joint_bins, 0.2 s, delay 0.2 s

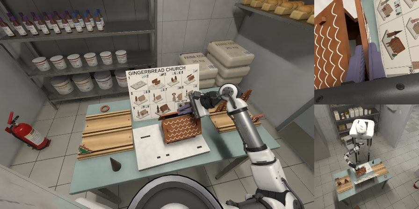R joints 68 63 -72 116 -72 88 -86, 652 47 168, -7 72 -69, 75 50 44, 8. Torso joints 675. Base. Head 19 47. Camera 245 26 638, 64 22 -73, 32 -95 0

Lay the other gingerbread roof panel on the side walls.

128 128 128 128 128 128 128 18 128 128 128 128 128 128
